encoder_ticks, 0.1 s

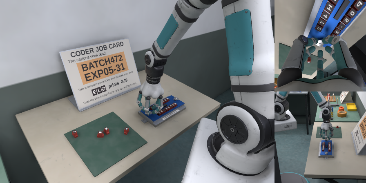R joints 36 20 128 0 32 -167, 389 -237 59, 0 0 -100, -66 76 0, 31, tips 0 -23 147, 22 -8 147, 14 19 147, -14 19 147, -22 -7 146. Torso joints 701. Camera 174 427 604, 33 -77 -55, -90 -43 6
2456,2274,3504,2050,2415,148,31,0,-23,147,22,-8,147,14,19,147,-14,19,147,-22,-7,146,701

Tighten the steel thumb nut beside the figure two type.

2457,2275,3504,2051,2414,149,31,0,-24,147,23,-7,147,14,19,147,-15,20,147,-22,-7,146,701
